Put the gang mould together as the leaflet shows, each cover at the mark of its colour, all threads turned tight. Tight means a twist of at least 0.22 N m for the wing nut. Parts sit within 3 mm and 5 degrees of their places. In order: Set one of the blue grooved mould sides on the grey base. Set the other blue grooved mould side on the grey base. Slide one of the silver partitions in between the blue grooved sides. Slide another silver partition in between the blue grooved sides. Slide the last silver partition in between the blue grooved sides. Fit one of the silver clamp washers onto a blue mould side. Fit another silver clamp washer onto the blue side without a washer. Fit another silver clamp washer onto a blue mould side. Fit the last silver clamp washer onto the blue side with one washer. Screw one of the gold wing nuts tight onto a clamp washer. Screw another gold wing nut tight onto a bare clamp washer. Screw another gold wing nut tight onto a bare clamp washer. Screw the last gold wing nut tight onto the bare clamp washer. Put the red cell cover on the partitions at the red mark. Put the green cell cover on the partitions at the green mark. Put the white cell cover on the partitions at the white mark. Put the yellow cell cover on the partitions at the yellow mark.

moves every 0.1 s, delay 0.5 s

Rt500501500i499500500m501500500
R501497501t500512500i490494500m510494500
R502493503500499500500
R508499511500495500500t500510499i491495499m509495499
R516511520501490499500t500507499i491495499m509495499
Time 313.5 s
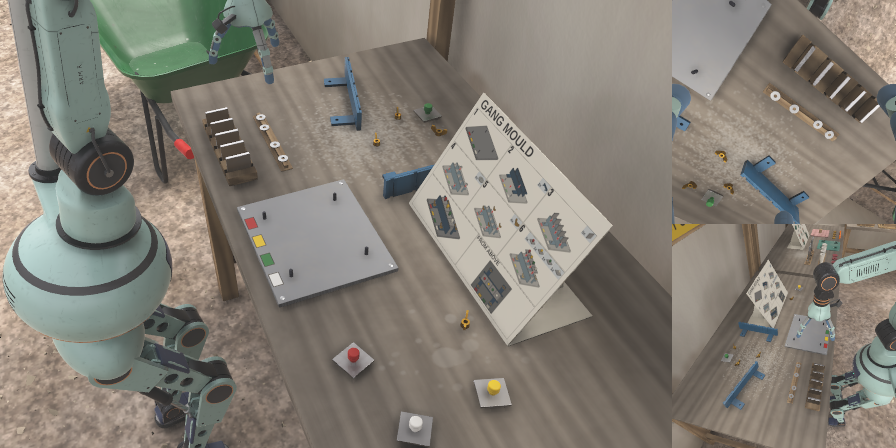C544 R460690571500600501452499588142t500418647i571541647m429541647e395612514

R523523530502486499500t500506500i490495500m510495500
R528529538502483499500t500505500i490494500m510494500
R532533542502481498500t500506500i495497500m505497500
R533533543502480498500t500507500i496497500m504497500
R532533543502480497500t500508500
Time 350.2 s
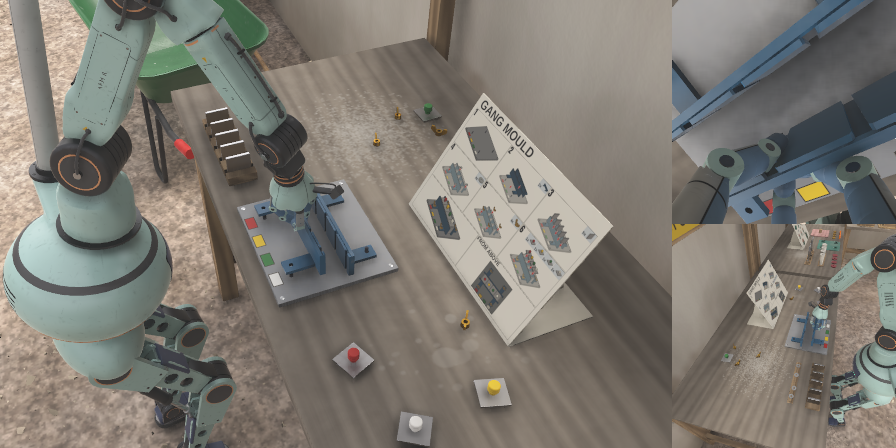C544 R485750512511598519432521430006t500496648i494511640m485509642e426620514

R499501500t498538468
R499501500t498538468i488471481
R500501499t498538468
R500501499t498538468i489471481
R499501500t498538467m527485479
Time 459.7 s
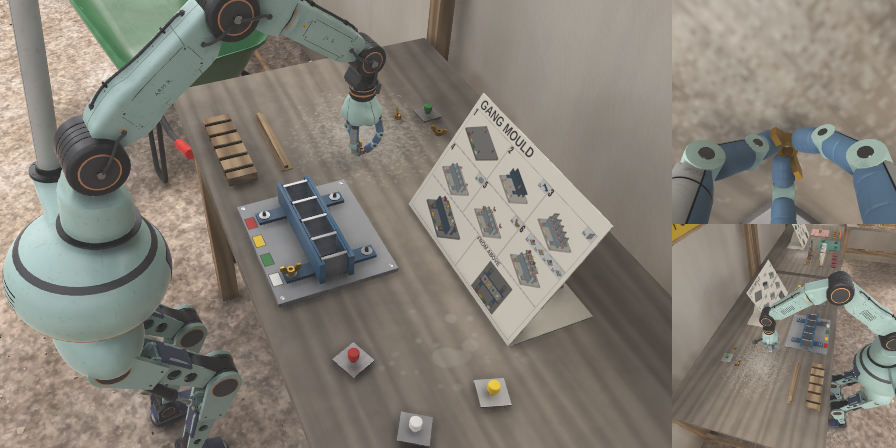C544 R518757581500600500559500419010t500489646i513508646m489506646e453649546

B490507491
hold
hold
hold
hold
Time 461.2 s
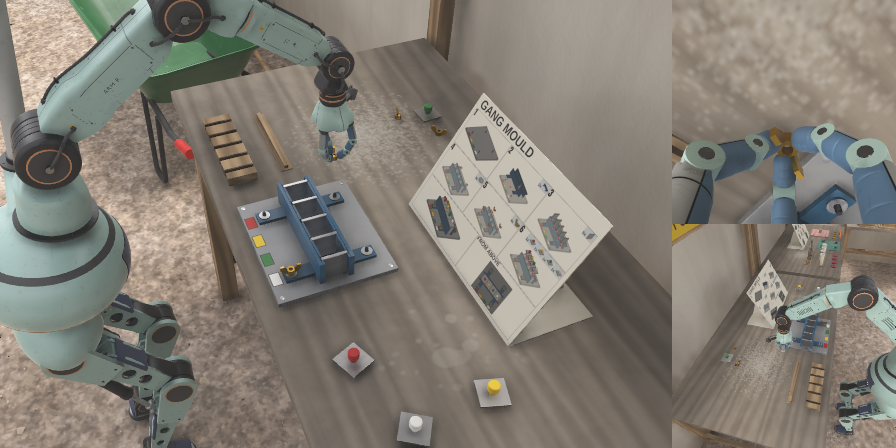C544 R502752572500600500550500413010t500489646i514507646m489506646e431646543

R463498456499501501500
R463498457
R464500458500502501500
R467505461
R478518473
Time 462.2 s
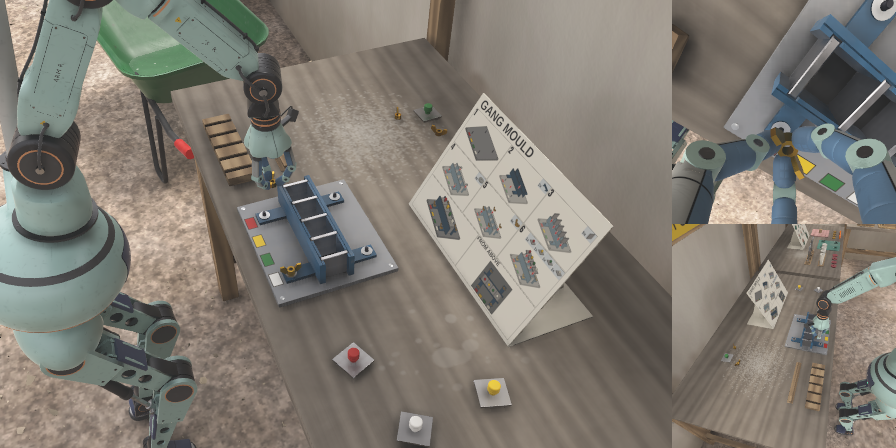C544 R467741532500600501546501411010t500489646i514508646m489507646e403621525

R500500500
hold
hold
R499504501500500499500
R498508501
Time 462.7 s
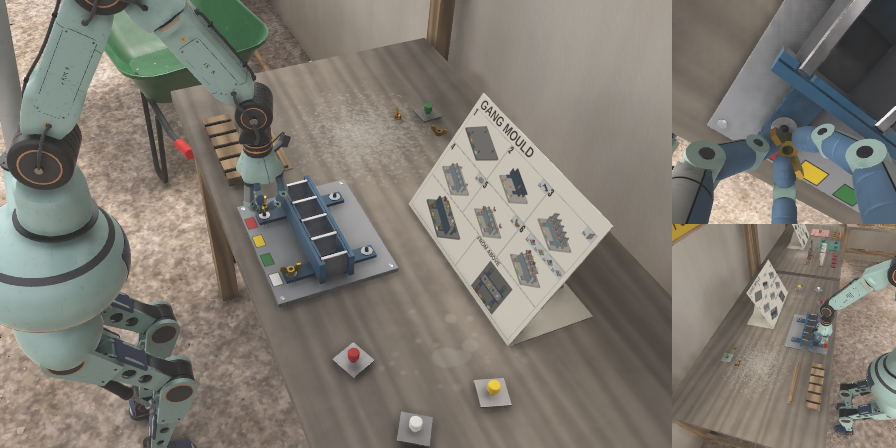C544 R464754528500600500546500411010t500489646i514508646m489507646e409624525

R498509501500500499500
R499507500500504499500
R500504500500524500500
R501501501500544500500
R501501501500554500500
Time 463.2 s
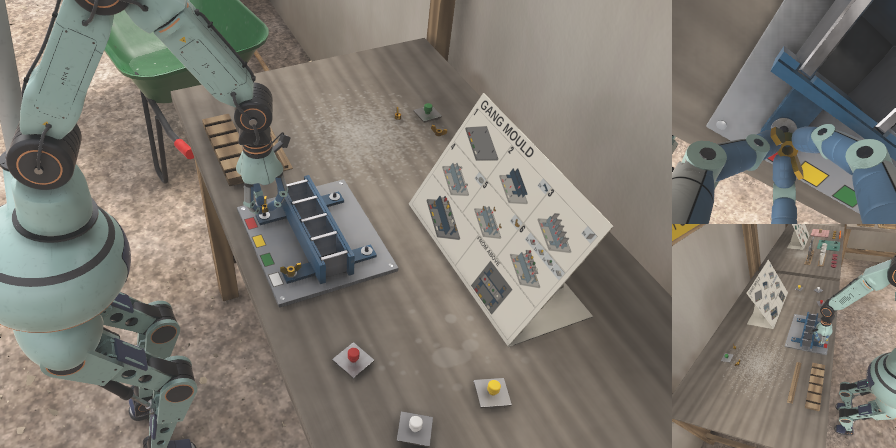C544 R464754529501600500546500411010t500489646i514508646m489507646e409624525

R501501501500555500500
R501501501499555500500t501511494i482492490m515492491
R501501500499552500500
R501501500500533500500
R500501500500511500500
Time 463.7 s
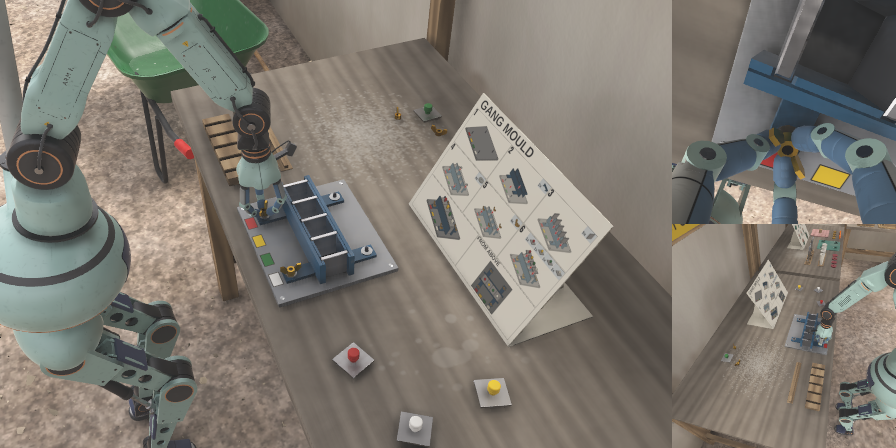C544 R464757529501600500513499401010t500489646i514507646m490507646e411625525

hold
hold
R500498498t501508496i486494493m511493494
R499496496t500503499i495498498m504498498
R499495496t500499500i501501500m499501500
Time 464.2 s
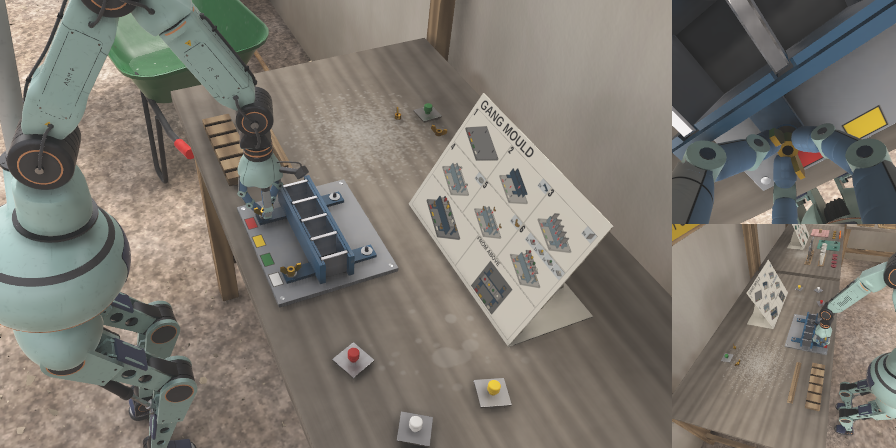C544 R464757529500600499431499428010t500489646i514507646m489507646e411625526

R499494497t500498499i503502500m498503500
R500495497t500497499i505503500m497504500
R500496497501500500500t500484498i514508500m486510499
R499498497t500482498i511507500m484512499
R498499497t500483498m485511499
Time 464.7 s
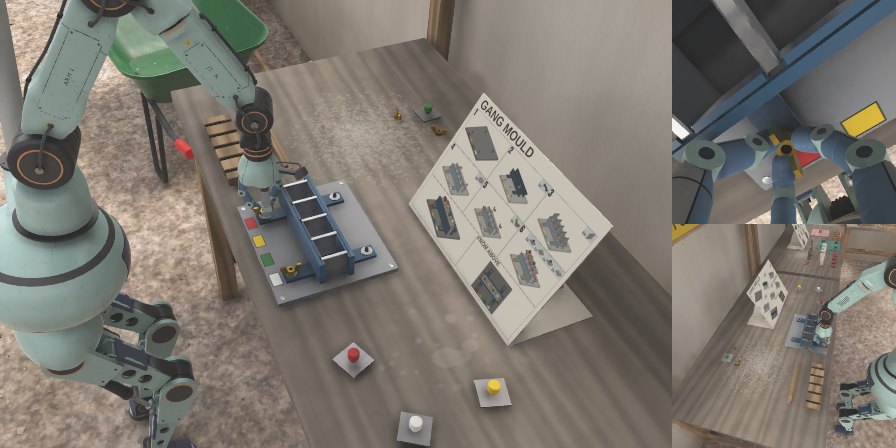C544 R464757529500600499429499429012t500487647i514507646m488506646e411625525

R498500498t500496500m494503500
R499500498t500502501m501499501
R501500495m503497501
R502500490501499500500
R500500483501497501500
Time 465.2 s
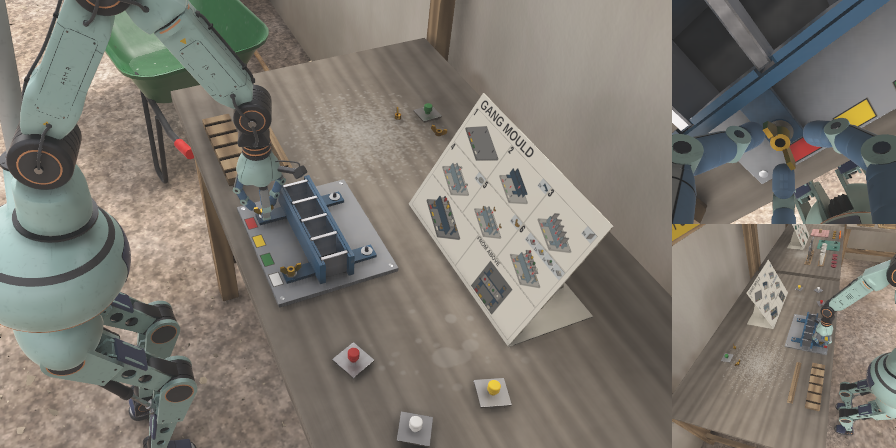C544 R464755528500600500429500429040t500471646i524514646m477514646e409624525

R495500478500497501500t500502500
R486501481499497500500t500503500
R480500489499497500500t500504500
R479500501500496500500t500506499
R483501512500496500500
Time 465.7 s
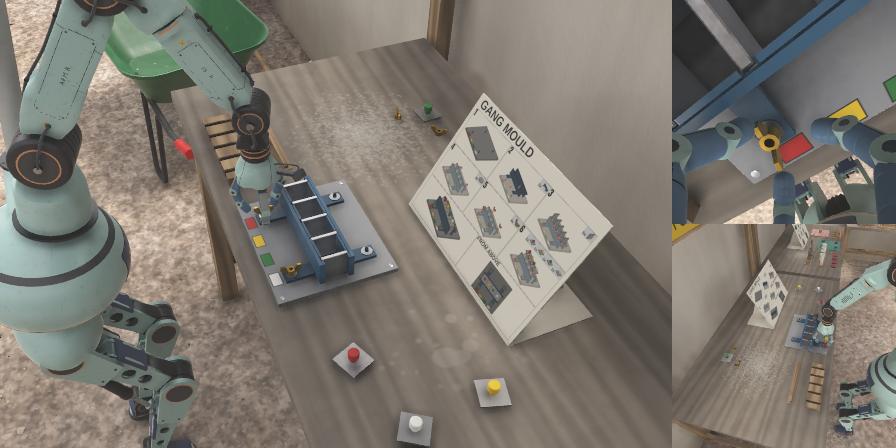C544 R464755525500600500430500429048t500467646i527516646m472516647e409624523

R495500520500496500500t500504499
R506500522500496500500t500501500
R516501517500497500500t500498500
R522501510500497500500t500495501
R522500498500497500500t500493502
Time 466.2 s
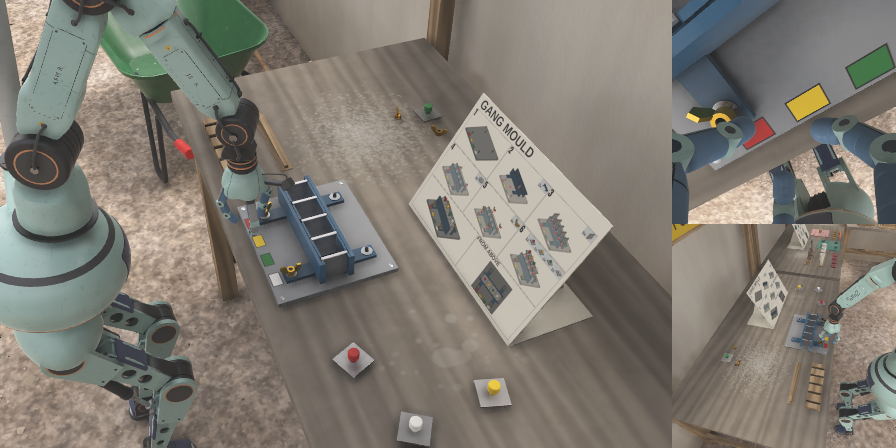C544 R456755518500600500435500424047t500468647i527516646m473516647e405622521

R518500487500496500500t500492502
R508500479500496500500
R496501476500497500500t500498501
R485500480500497500500
R479500489500497500500t500503500
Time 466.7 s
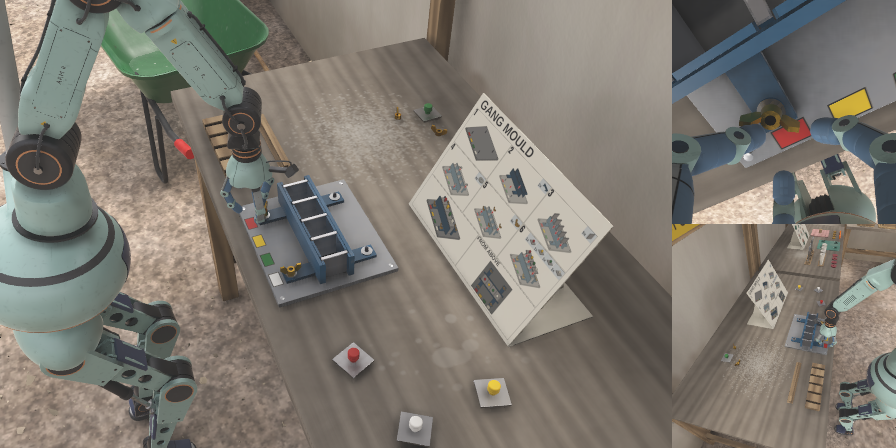C544 R460755527500600500440500420042t500475645i527516646m473516647e408623524

R480501502500497500500t500505499
R484501512500497500500t500506498
R494500521500496500500t500504498
R506500524500496500500
R516501518500496501500
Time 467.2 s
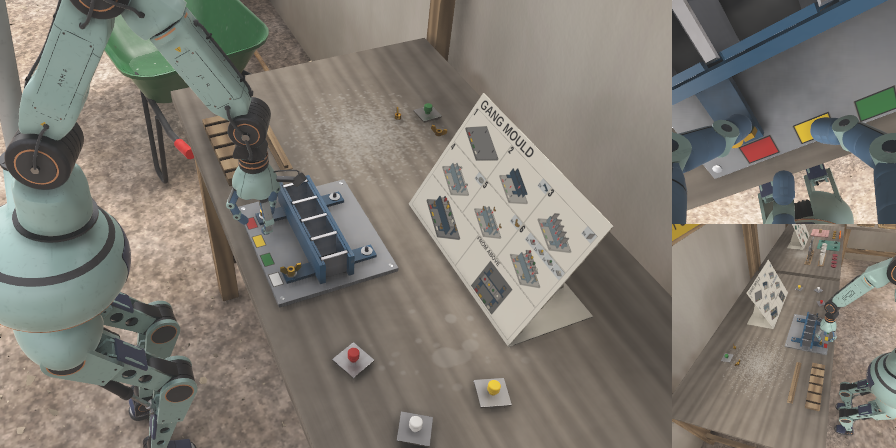C544 R462755518500600500445500416050t500463648i527516646m473516647e409623521

R522501510500496501500t500496501
R522500497500497500500t500495502
R517500486500497499500t500495502
R506501478500497500500t500497501
R496500476500497500500t500499501
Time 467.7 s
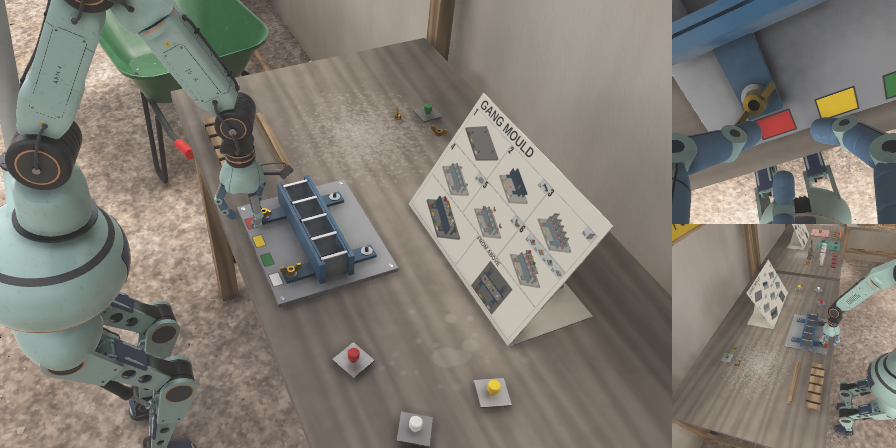C544 R457755524500600500451500413044t500473645i527516646m473516647e406622523

R486500481500497500500
R480500490500496500500t500504499
R481501503500496500500t500506499
R485500514500496500500t500506499
R494500522499496500500t500503499
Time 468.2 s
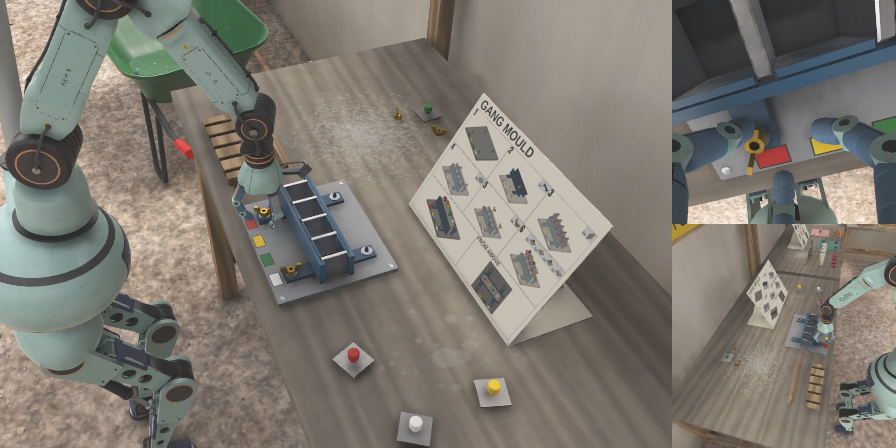C544 R465756521500600500457500410048t500466647i527516646m473516647e411625522

R505501524499497500500
R515501518500497500500t500497500
R522501509501496500500t500495501
R522501496501496500500t500494502
R517500485500497500500t500495502
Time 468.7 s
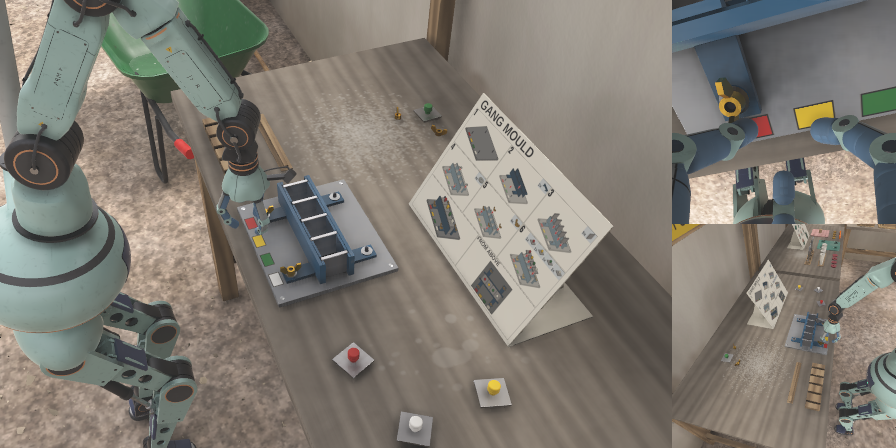C544 R457755519500600500463500407045t500471647i527516646m473516647e406622521

R506500478500497500500t500497501
R495500476500497500500
R486500482500497500500t500502499
R481501491500496500500t500505499
R481501504499496500500t500506499
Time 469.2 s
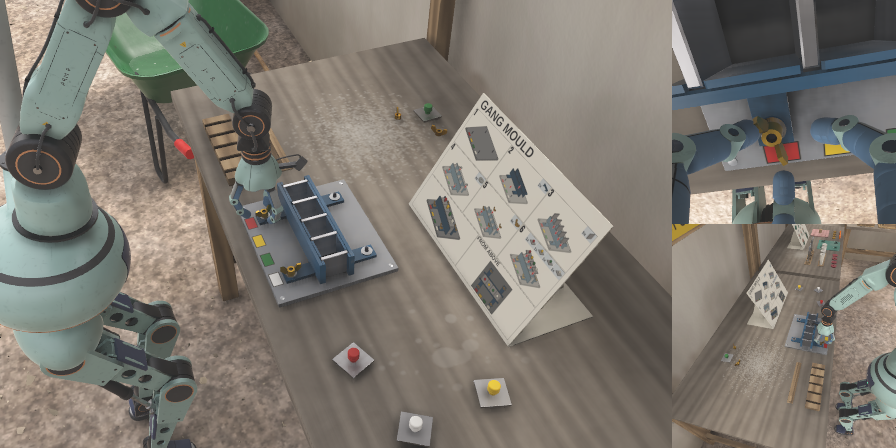C544 R465756525500600500470500405046t500470646i527516646m473516647e411625524

R484500516499497500500t500505499
R494500522500496500500t500503499
R505501522
R508501515500503501500t500497501
R507501508500512500500t500494502
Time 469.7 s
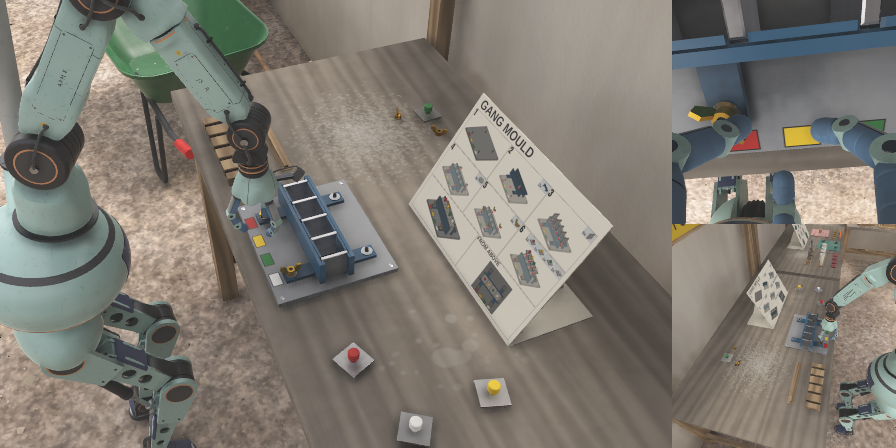C544 R462756516500600501476501403049t500465647i527516646m473516647e409624520

R502501506500529500500t500493502
R499500505500544500500t500493502
R501500503500548500500
R503500501500546499500t500495501
R504500497500538499500
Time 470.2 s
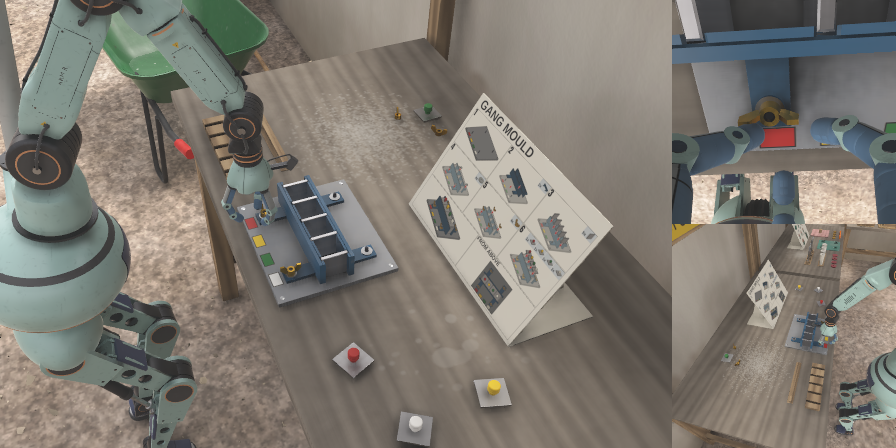C544 R460756525500600500478500402043t500475645i527516646m473516647e408623524

R504500493500527500500
R505500492499516500500
hold
Rt500499501
R505500492500503499500
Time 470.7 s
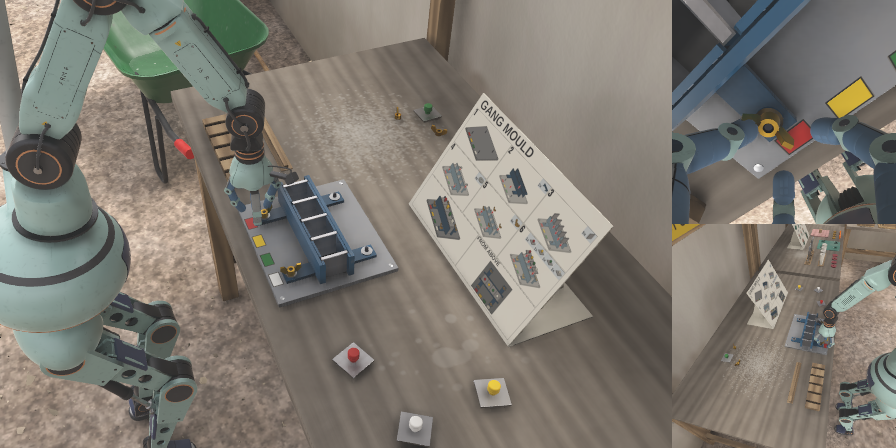C544 R460756527500600500419500442046t500469647i527516646m473516647e409623524

hold
hold
R503500499t500500499
R502498506
R502488506500504500500
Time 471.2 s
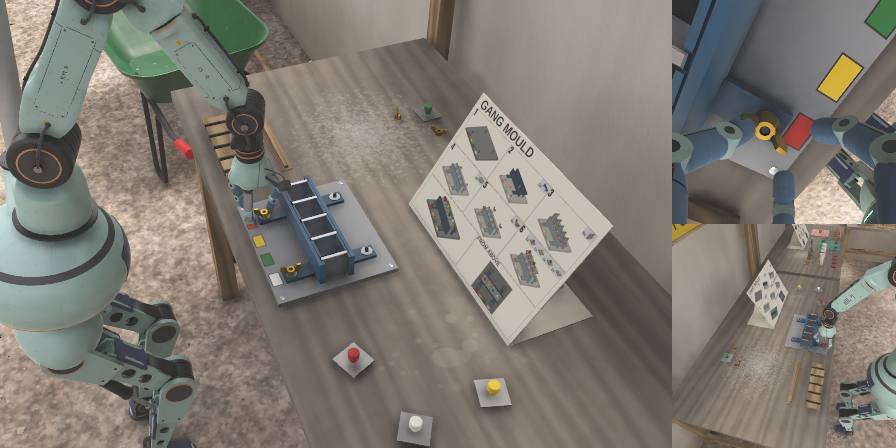C544 R460756527499600500408499462048t500467647i527516646m473516647e409624524

R501476505500502500500t500504500i496498500m504498500
R505467511499495500500t500504499i496498499m505497498
R511465522500487500500t500504500i497498500m503498500
R520477537500477500500t500503499i496498499m505498499
R527493549500468500500t500507498i490494497m510495497
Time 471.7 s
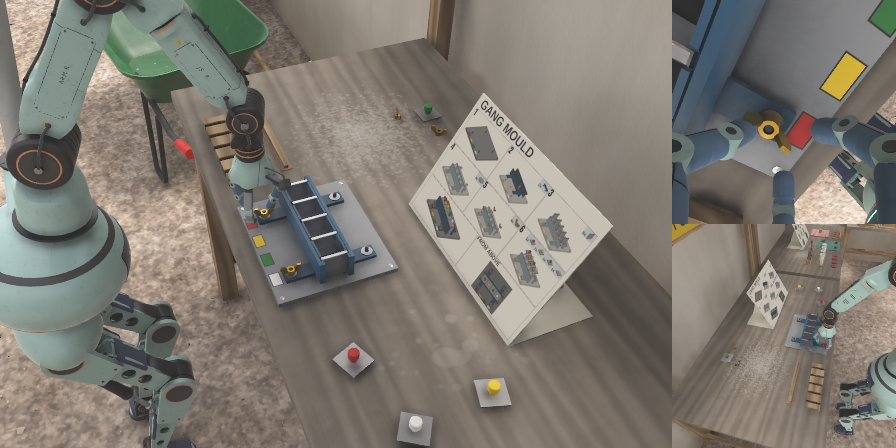C544 R460756529500600500407500463047t500468647i527516646m473516647e408623525

R530503555500465501500t500501500i498499500m502499500
R529507556501465500500t500505499i494497498m505497498
R528508555501465500500t500497502i505503502m494503502
R529508555501465500500
R530509555501465500500
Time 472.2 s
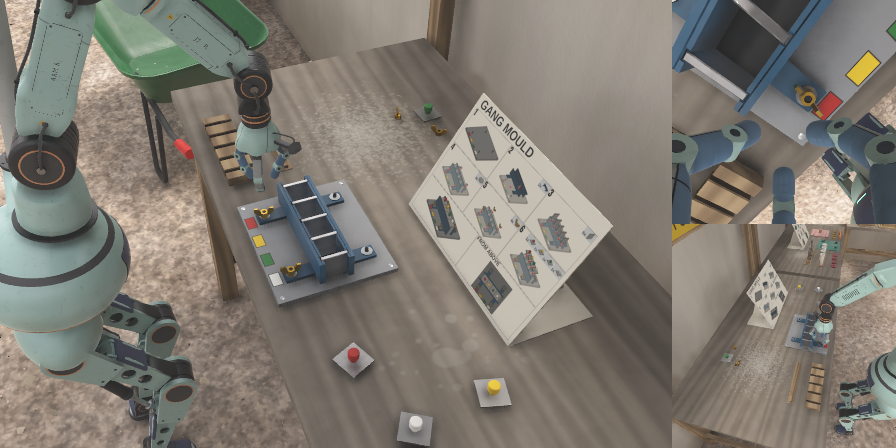C544 R465741539500600500416500446038t500472646i523513646m477513646e401620527

R529509555501465500500
R529509555501465500500
R529509554501466500500
R528508553501467499500i501500500
R526508548502470499500
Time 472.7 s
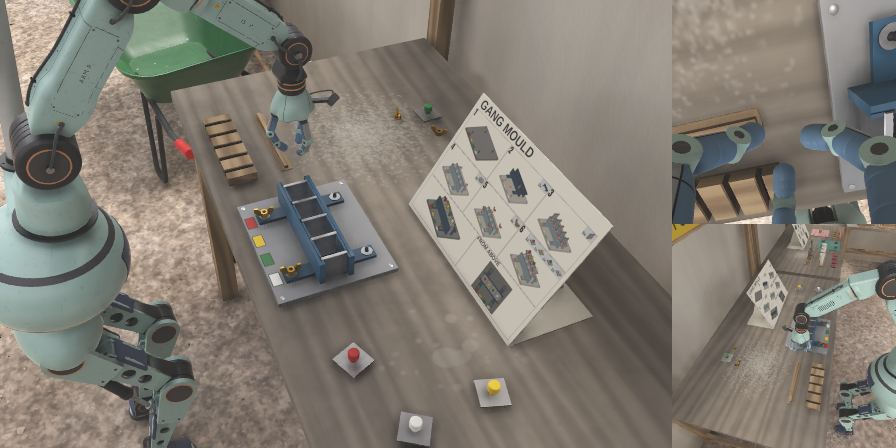C544 R482743570499600499468499405033t500474646i521512646m479512646e417632540

R520506536501477500500
R513504524501484500500
R506502512501492499500
R502501503
hold
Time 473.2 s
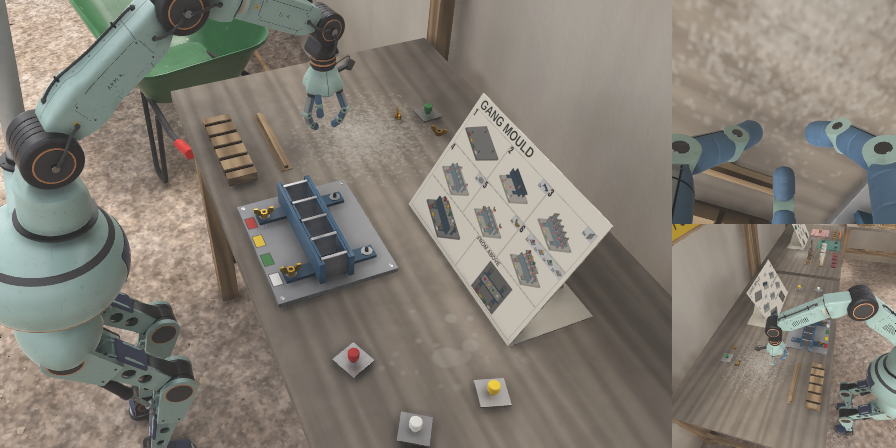C544 R497748600499600499533499406037t500473647i523513646m477513646e430652556

hold
hold
hold
B504500500
B515500500
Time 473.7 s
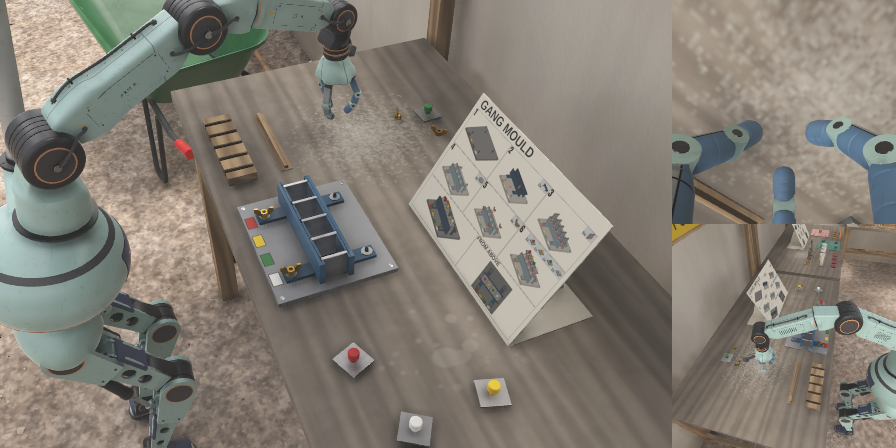C544 R503750611500600500556500417038t500473647i523513646m477513646e435665563

B529500500
B543501499
B553501499
B557501499
B554500499
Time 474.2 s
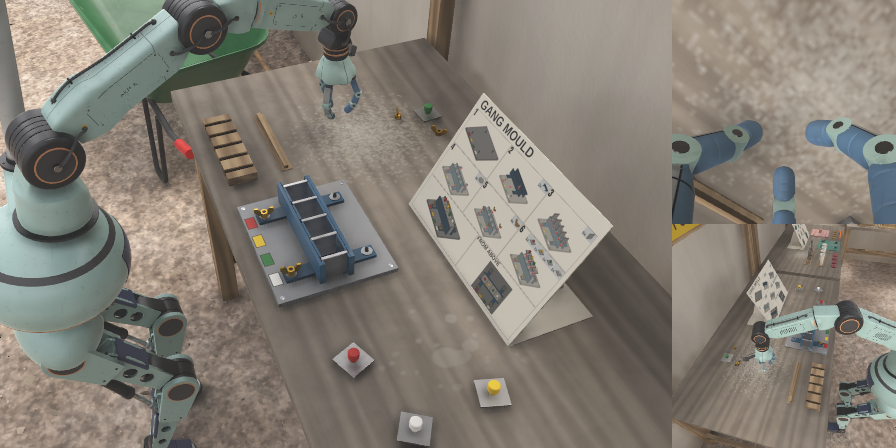C544 R504749612501600500556500417038t500473647i523513646m477513646e435665563

B549500499
B540501499
B526501499
B510500500
hold
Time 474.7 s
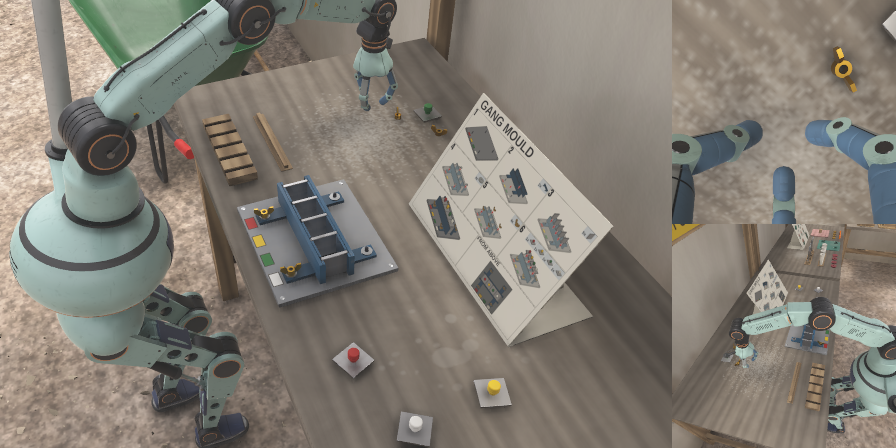C544 R529750622500600500556500417038t500473647i523513646m477513646e457665572

hold
hold
hold
hold
hold
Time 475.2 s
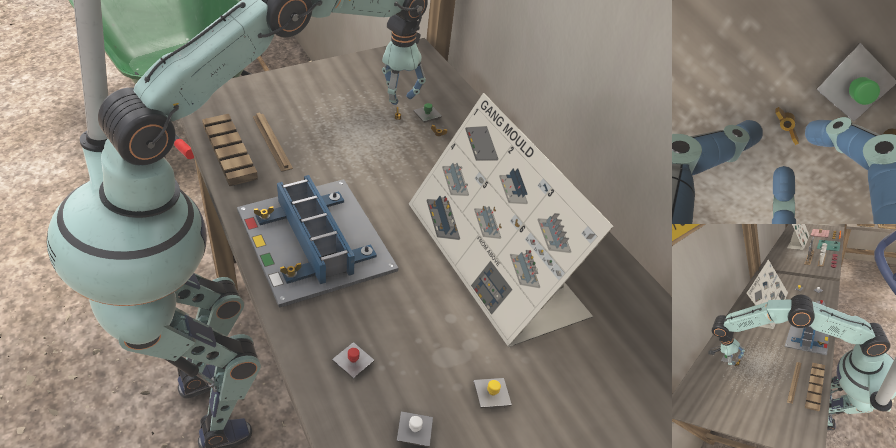C544 R544750627500600500556500417038t500473647i523513646m477513646e474665579

R502509497500501500500
R504519496
R504524497500501500500
R502525498500501500500t500507500i495497500m505497500
R500523499t500503500i498499500m501499500
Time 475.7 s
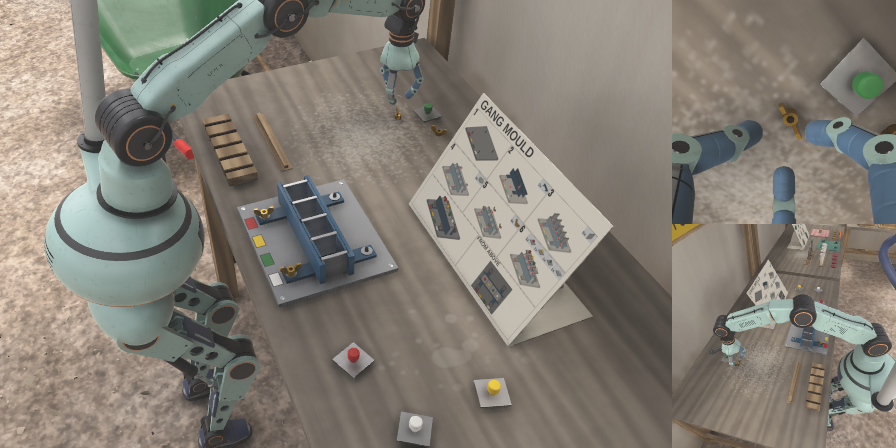C544 R543750627500600500556500417038t500473647i523513646m477513646e474665579

R500518500t500506498i493496498m507496498
R500510500t500506500i496498500m504498500
Rt500504500
Rt500503501i497499501m502499501
Rt500505500i496498500m503498500
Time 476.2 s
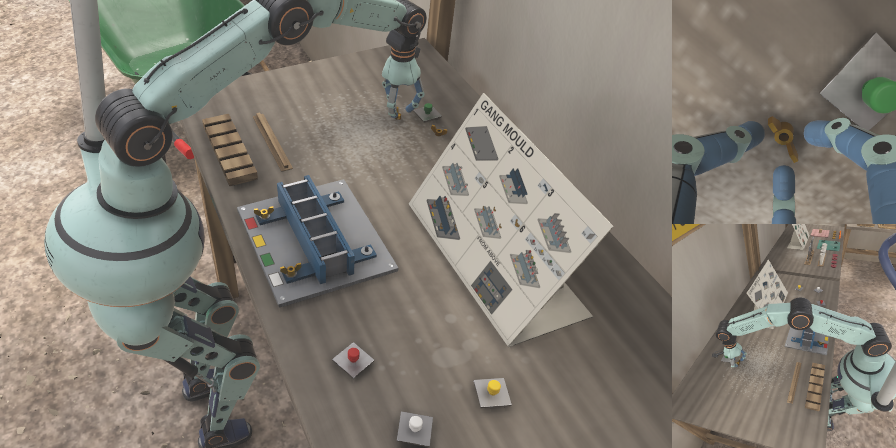C544 R544761626500600500554500416033t500476647i521512647m479512647e476670579

Ri496498500m504498500
Rt500505500i496497500m504498500
Rt500505500i498499500m504498500
Rt500500499i500500499m505497500
Rt500499500m505497500
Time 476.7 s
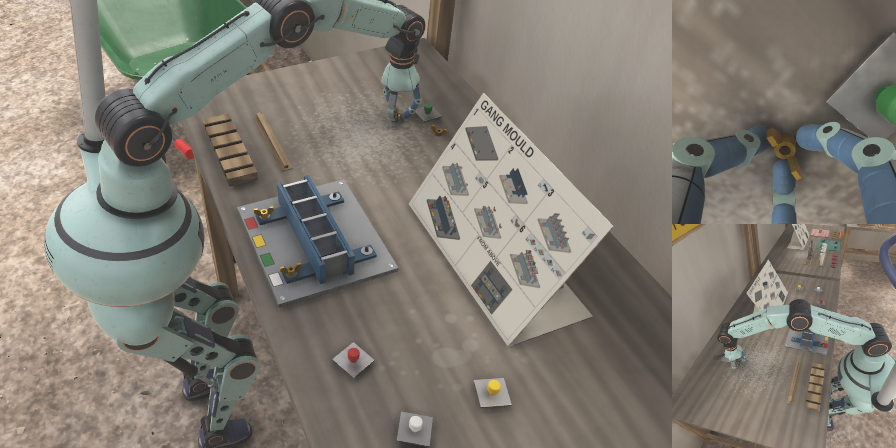C544 R544764626500600500554500416022t500482647i516510647m483510647e477672580

Rt500503499i497498499m502499499
Rt500509497i490494496m508496495
Rt500513494i484491492m513493491
Rt500514493i482490490m516491490
hold
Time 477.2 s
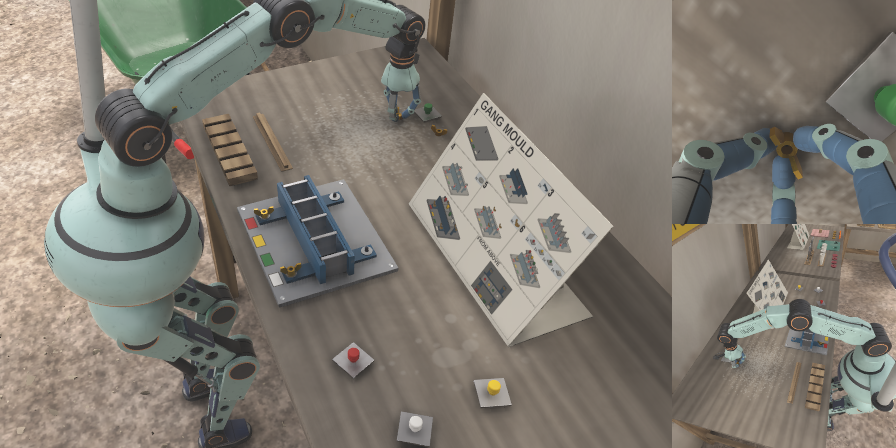C544 R544764626500600500554500416014t500486647i515509647m488507647e477671579

hold
R500502500
R500503500
hold
hold
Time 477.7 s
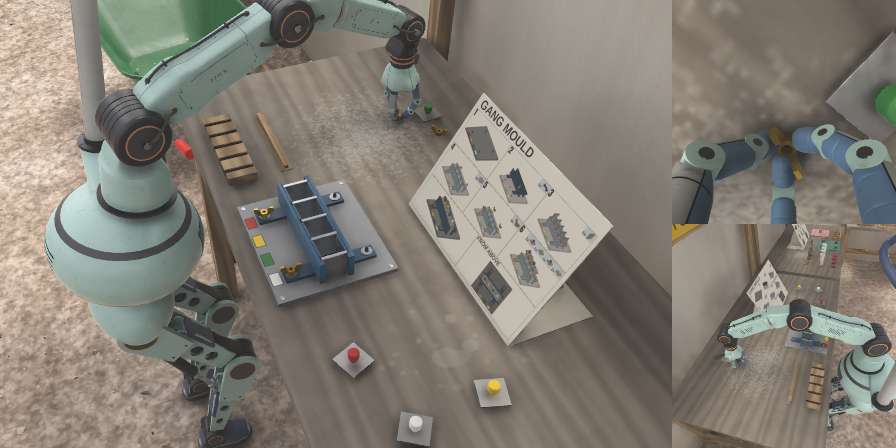C544 R544764626500600500554500416011t500488646i513508646m489506646e477671580

R500494498500499500500
R498486495500496500500
R492485484500483501500
R485490470500468501500
R480493459500457500500
R476493452500450500500
R474493449500446501500
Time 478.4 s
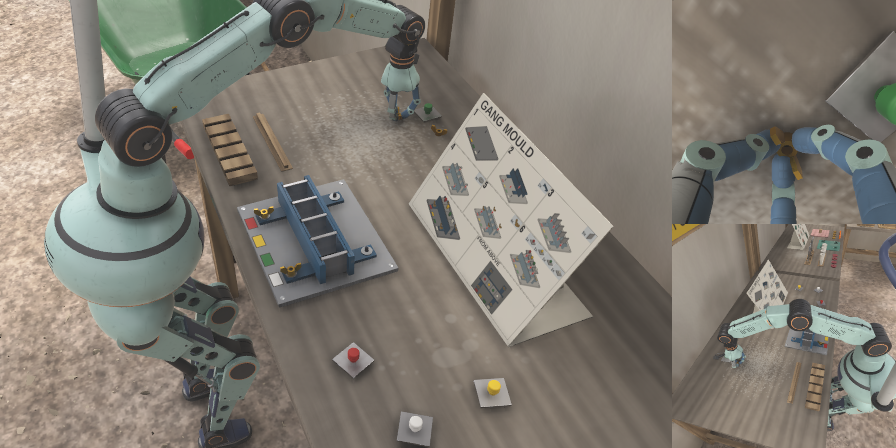C544 R544763625500600500555500416010t500488646i513508646m489506646e476671579

R475493450499446501500m516493491
R476493450499446501500
R475494450500446501500
R475494449500446501500
R475493449499446501500
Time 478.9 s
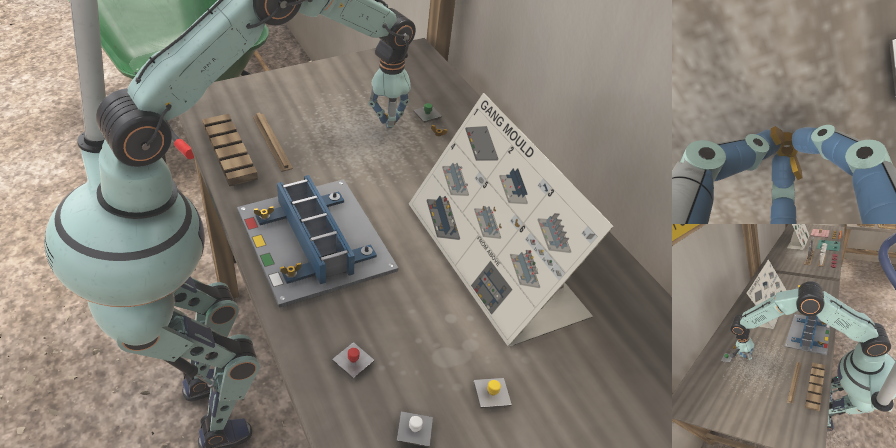C544 R536758608501600501594499465010t500488646i513508646m489506646e470651569

R475493450499446501500
R475494450500445500500
R476494450500446500500
R477494452499448500500
R480495459499455501500i482490489
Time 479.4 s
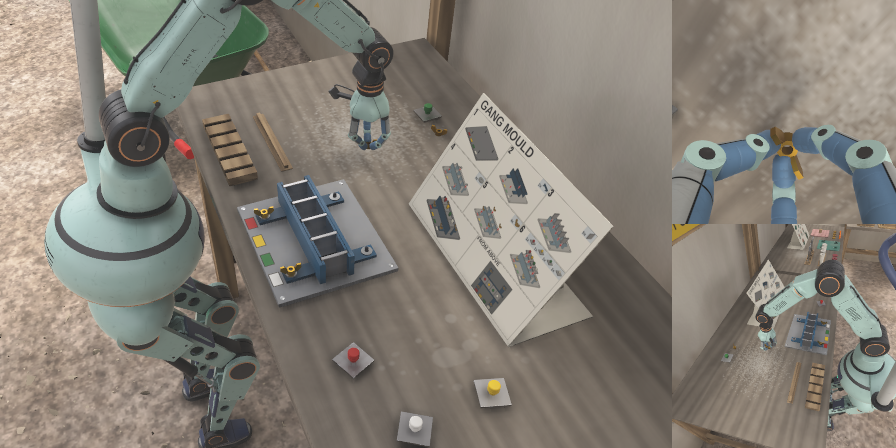C544 R522754580501600501578499562010t500489646i513508646m489506646e460635555

R485497469499466501500
R491505482499479500500
R496511492499491500500
R500509498
hold
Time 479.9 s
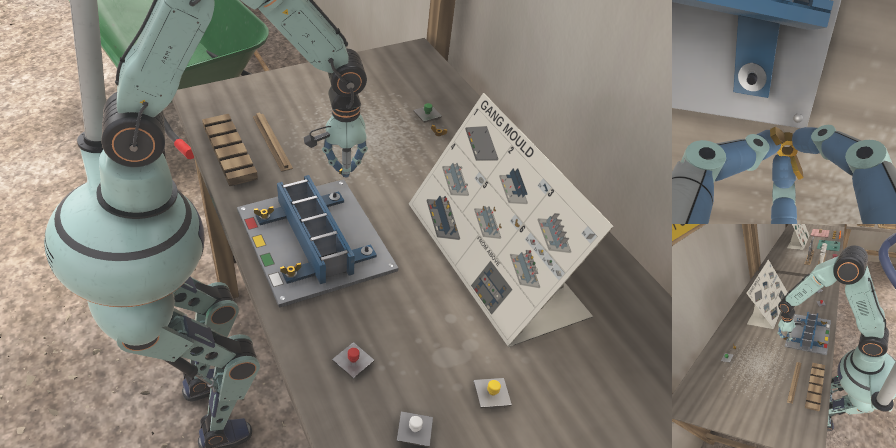C544 R508751552501600501488499599010t500489646i513508646m489506646e449624543

R500500500500500500500
Rm515493492
hold
hold
R501505500500500501500
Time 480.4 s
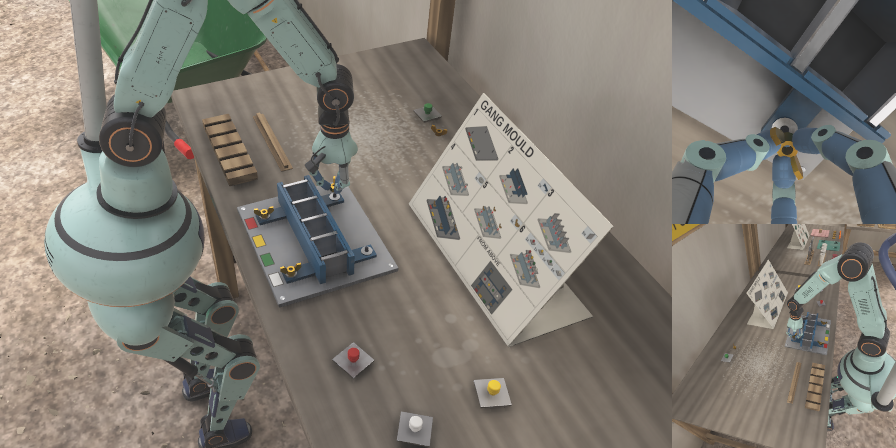C544 R503753543500600500455500589010t500489646i513508646m489506646e447623540

R501509500
R501510500
R500507500500504500500
R500504500499523500500
R499501499499543500500
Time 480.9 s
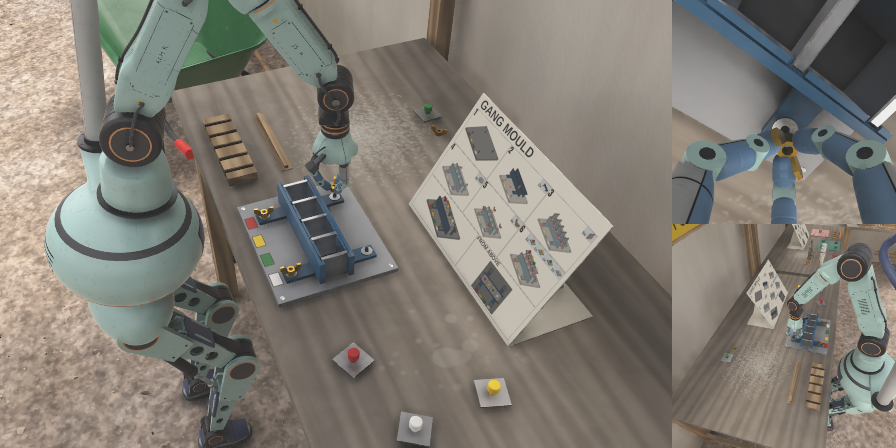C544 R503753543500600500455500589010t500489646i513509646m489506646e448623540

R499501499500553500500
R499501499500555500500
R499501500500556500500
R499501500500552500500
R499501500500531500500
